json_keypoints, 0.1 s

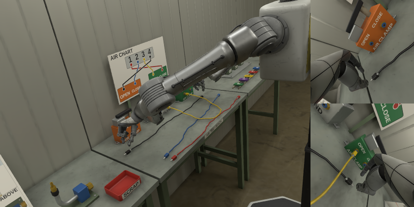R 698 -325 69, 3 -43 -90, 100 1 3, 14, tips 15 30 134, 17 72 135, 7 47 80, -11 43 71. L 682 427 69, 1 43 -90, -100 -4 -3, 14, tips 15 -29 134, 17 -72 136, 7 -47 80, -11 -44 72. Base. Camera -227 1085 720, 65 -65 -39, -75 -64 -16
{"right": {"points": [694.8, -272.8, 177.2, 681.6, -324.7, 68.5, 715.2, -324.5, 69.6], "thumb": [15.2, 29.6, 133.8], "index": [16.8, 71.6, 135.3], "middle": [7.1, 47.3, 79.9], "ring": [-10.6, 43.3, 71.0]}, "left": {"points": [680.7, 375.2, 177.2, 665.4, 426.7, 68.6, 699.1, 428.0, 69.8], "thumb": [15.1, -29.4, 134.4], "index": [16.6, -72.2, 135.8], "middle": [7.1, -46.7, 80.5], "ring": [-10.8, -43.7, 71.5]}, "base": [0.0, 0.0, 0.000]}

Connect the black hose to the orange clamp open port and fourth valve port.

{"right": {"points": [694.9, -272.5, 173.8, 681.9, -324.4, 65.1, 715.1, -324.2, 66.1], "thumb": [15.3, 29.7, 133.8], "index": [16.6, 71.3, 135.3], "middle": [7.1, 47.4, 80.0], "ring": [-10.6, 43.3, 71.1]}, "left": {"points": [680.7, 375.2, 173.4, 666.2, 427.2, 64.9, 699.6, 428.4, 66.2], "thumb": [14.8, -29.5, 134.4], "index": [16.6, -71.9, 135.8], "middle": [7.1, -46.7, 80.7], "ring": [-10.9, -43.7, 71.6]}}
